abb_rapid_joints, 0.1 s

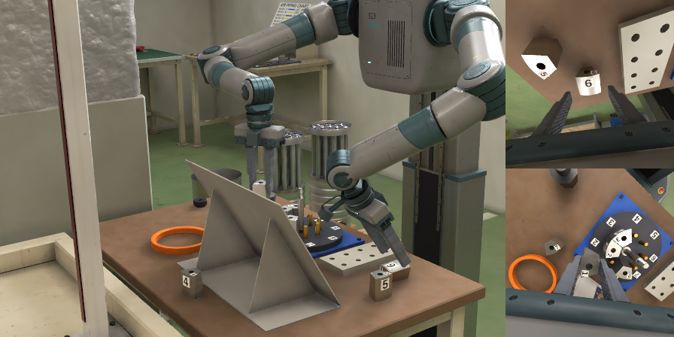R joints 71 22 -90 105 -108 88 -126, 532 -42 144, -1 0 -100, -49 87 0, 38. L joints 73 49 -108 93 -85 86 34, 441 370 66, -52 9 -85, -17 -99 0, 75. Torso joints 884. Base. Camera 1532 1497 725, -51 -81 -28, -84 54 -3
T_ROB_R: MoveAbsJ [71.5,22.4,-90.2,105.3,-108.4,87.6,-126.1], vmax, fine, tool0;
T_ROB_R: g_MoveTo 37.7;
T_ROB_L: MoveAbsJ [73.1,49.3,-107.8,93.1,-85.1,86.1,33.8], vmax, fine, tool0;
T_ROB_L: g_MoveTo 75.5;
Set_torso [884.3];
Set_base [0.0,0.0,0.0];

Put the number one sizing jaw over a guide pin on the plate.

T_ROB_R: MoveAbsJ [72.5,19.5,-91.7,104.8,-107.8,87.2,-135.9], vmax, fine, tool0;
T_ROB_R: g_MoveTo 27.7;
